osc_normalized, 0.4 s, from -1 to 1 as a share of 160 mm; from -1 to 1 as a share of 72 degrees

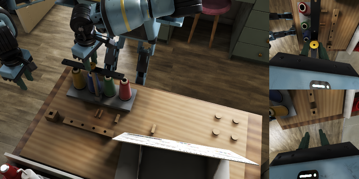R 573 -181 234, 0 0 -100, 100 3 0, 33. L 443 22 261, 0 -2 -100, 98 -22 0, 28. Base. Camera 985 360 966, -56 -17 -81, -30 95 0

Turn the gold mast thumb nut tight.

[0.000, 0.000, 0.000, 0.000, 0.000, 0.000, 0.40, 0.000, 0.002, -0.001, 0.008, -0.015, -0.648, 0.99, 0.000, 0.000, 0.000]
